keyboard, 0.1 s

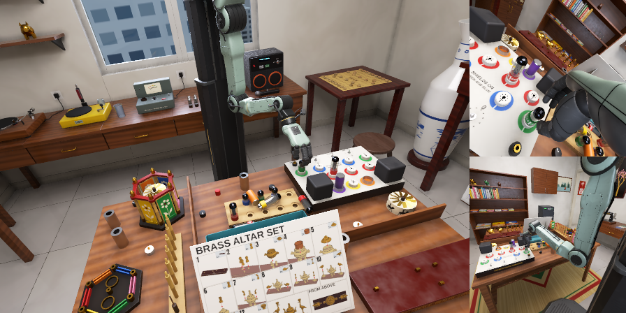R 225 681 926, 1 100 -7, 32 -7 -95, 41, tips 20 28 148, 31 88 150, 8 87 149, -13 49 74. Base. Camera 818, -6 56 82, 99 10 0

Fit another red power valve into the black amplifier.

> a17 r1 s12 q1 index 0 -2 0
